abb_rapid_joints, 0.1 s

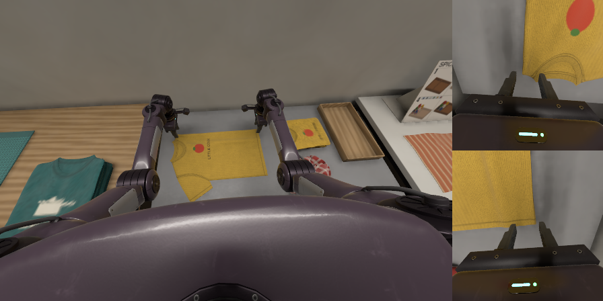R joints 31 1 1 58 -9 -89 -81, 606 -228 808, 0 0 -100, 100 -2 0, 45. L joints 34 1 0 54 -16 -88 -76, 616 214 809, 0 0 -100, -100 2 0, 45. Torso joints 790. Base. Head -6 62. Camera 122 -6 1482, 46 -5 -88, -10 -100 0
T_ROB_R: MoveAbsJ [31.0,0.9,1.1,58.4,-9.2,-89.0,-80.9], vmax, fine, tool0;
T_ROB_R: g_MoveTo 45.1;
T_ROB_L: MoveAbsJ [33.9,1.0,0.1,54.2,-16.0,-87.6,-75.7], vmax, fine, tool0;
T_ROB_L: g_MoveTo 44.6;
Set_torso [790.3];
Set_base [0.0,0.0,0.0];
Set_head [-5.6,61.9];

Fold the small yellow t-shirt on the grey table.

T_ROB_R: MoveAbsJ [25.0,0.3,2.0,68.6,-10.2,-93.4,-80.5], vmax, fine, tool0;
T_ROB_L: MoveAbsJ [27.4,0.1,1.8,65.2,-17.8,-92.6,-75.0], vmax, fine, tool0;
Set_base [0.1,0.1,0.0];
